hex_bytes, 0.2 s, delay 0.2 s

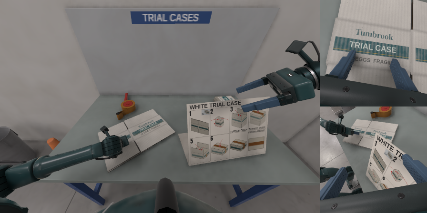R 271 192 291, -72 63 30, 40 2 92, 110. L -228 522 329, -26 81 53, 87 -4 49, 69. Base. Camera 548, 0 62 79, 100 0 0

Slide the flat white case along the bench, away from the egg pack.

80080080080080080000083D69281975E7ED8FB5D1800800800
